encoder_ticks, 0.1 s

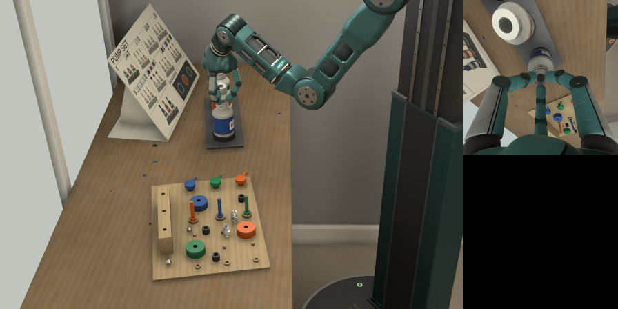R joints 60 25 100 -17 -87 -158, 288 -427 145, 0 0 -100, -5 100 0, 19, tips 0 -18 152, 16 9 152, -15 9 152. Torso joints 778. Base. Camera 1084 1072 1094, -40 -73 -56, -86 51 -5
2733,2327,3182,1857,1054,250,19,0,-18,152,16,9,152,-15,9,152,778,0,0,2048

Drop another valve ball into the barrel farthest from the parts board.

2728,2330,3191,1855,1042,250,20,0,-18,152,16,9,152,-16,9,152,778,0,0,2048
